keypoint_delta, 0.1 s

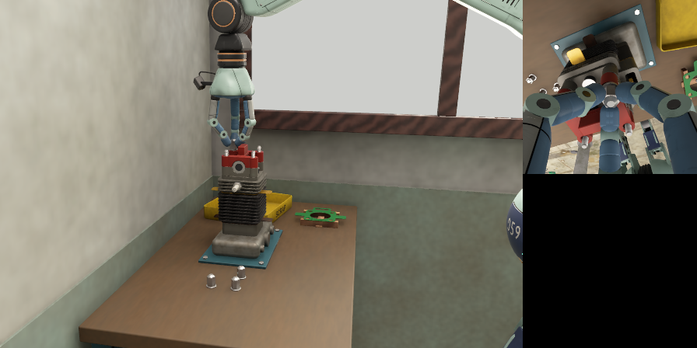R -58 177 997, 1 100 0, 90 -1 44, 11, tips 0 -13 147, 12 7 148, -12 7 147. Base. Camera 411, 0 25 97, 100 -1 0

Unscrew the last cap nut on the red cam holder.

R500500500510500505490500495t500507496i489494493m510494494 B500500500
